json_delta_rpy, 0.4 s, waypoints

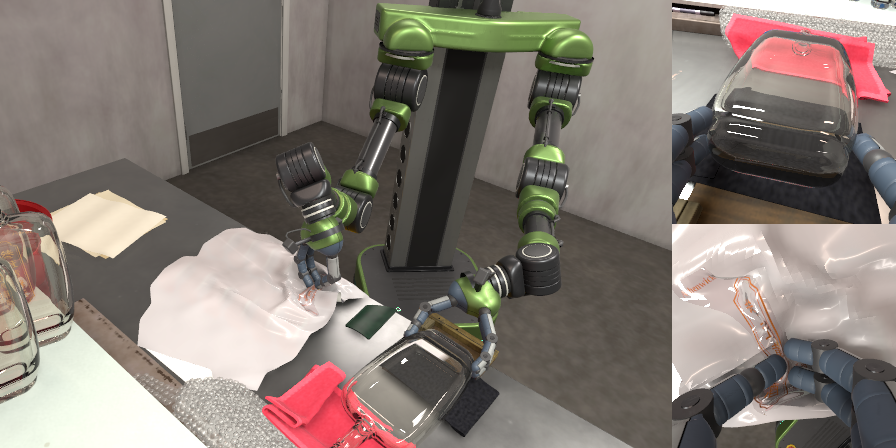R 609 -479 775, 1 -4 -100, -78 -63 1, 0, tips 0 -7 142, 12 9 144, -12 10 144. L 819 -286 806, 69 -63 -35, -67 -74 0, 103, tips 0 60 146, 12 -59 147, -12 -60 147. Camera 1350 -570 1403, -83 13 -55, 11 99 7

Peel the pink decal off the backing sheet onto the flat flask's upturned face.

{"right": {"position": {"x": 0.5, "y": 0.6, "z": 2.7}, "rotation": {"roll": 0.1, "pitch": 0.0, "yaw": 0.0}, "thumb": {"thumb_x": 0.0, "thumb_y": 4.3, "thumb_z": -1.7}, "index": {"index_x": 0.0, "index_y": -5.0, "index_z": -1.0}, "middle": {"middle_x": 0.0, "middle_y": -4.3, "middle_z": -1.4}}, "left": {"position": {"x": 0.7, "y": -0.4, "z": -0.6}, "rotation": {"roll": 0.0, "pitch": 0.0, "yaw": 0.1}, "grip": 0.70, "thumb": {"thumb_x": 0.0, "thumb_y": -9.3, "thumb_z": 0.8}, "index": {"index_x": 0.0, "index_y": 5.9, "index_z": 1.6}, "middle": {"middle_x": 0.0, "middle_y": 10.0, "middle_z": 1.6}}}
